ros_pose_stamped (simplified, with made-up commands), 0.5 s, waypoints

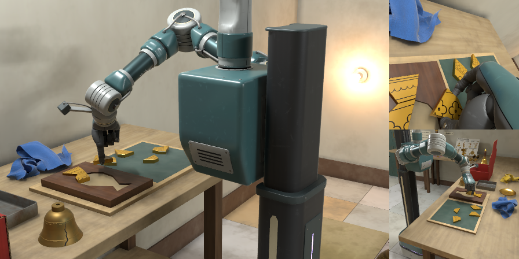R 514 -14 78, 0 0 -100, 75 -66 1, 22, tips 15 22 124, 15 72 125, 6 45 62, -10 42 56, -22 42 51. Base. Camera -559 895 571, 60 -75 -29, -78 -63 -1
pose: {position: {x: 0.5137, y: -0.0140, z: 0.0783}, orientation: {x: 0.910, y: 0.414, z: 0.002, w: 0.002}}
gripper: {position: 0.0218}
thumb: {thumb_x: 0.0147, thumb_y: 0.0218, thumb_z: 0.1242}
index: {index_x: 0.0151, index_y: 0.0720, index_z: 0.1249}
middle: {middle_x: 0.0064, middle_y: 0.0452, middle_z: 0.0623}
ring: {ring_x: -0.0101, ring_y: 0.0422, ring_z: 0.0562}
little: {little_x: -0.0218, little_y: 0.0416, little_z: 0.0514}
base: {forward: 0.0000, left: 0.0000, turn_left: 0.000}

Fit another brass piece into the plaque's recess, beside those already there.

pose: {position: {x: 0.5160, y: 0.0156, z: 0.0605}, orientation: {x: 0.799, y: 0.602, z: 0.003, w: 0.002}}
gripper: {position: 0.0067}
thumb: {thumb_x: 0.0153, thumb_y: 0.0327, thumb_z: 0.1222}
index: {index_x: 0.0163, index_y: 0.0614, index_z: 0.1229}
middle: {middle_x: 0.0064, middle_y: 0.0444, middle_z: 0.0628}
ring: {ring_x: -0.0106, ring_y: 0.0417, ring_z: 0.0566}
little: {little_x: -0.0211, little_y: 0.0408, little_z: 0.0521}
